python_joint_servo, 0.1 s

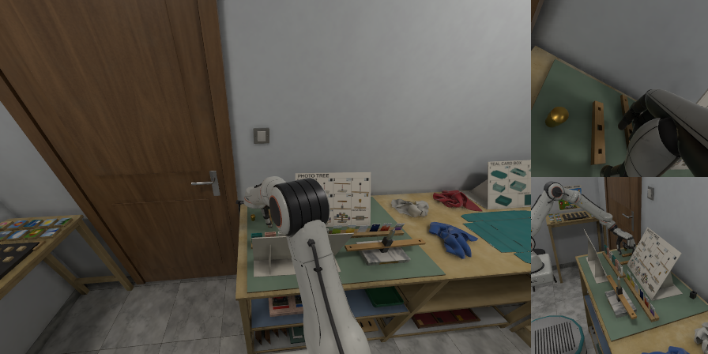R joints -14 36 94 -72 48 71, 739 37 52, -5 -22 -97, 87 -48 7, 49, tips 21 18 177, 22 114 178, 9 62 105, -14 57 94, -30 55 84. Torso joints 527. Base. Camera 31 149 775, 84 -8 -53, -9 -100 0
arm.servo_j([-0.241, 0.634, 1.640, -1.265, 0.830, 1.234])
arm.gripper.move(0.049)
arm.move_thumb(0.021, 0.018, 0.177)
arm.move_index(0.022, 0.114, 0.178)
arm.move_middle(0.009, 0.062, 0.105)
arm.move_ring(-0.014, 0.057, 0.094)
arm.move_little(-0.030, 0.055, 0.084)
torso.move(0.527)
base.move(0.000, 0.000, 0.000)

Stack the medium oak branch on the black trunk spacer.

arm.servo_j([-0.241, 0.641, 1.643, -1.274, 0.823, 1.249])
arm.move_index(0.022, 0.115, 0.178)
arm.move_ring(-0.014, 0.057, 0.093)
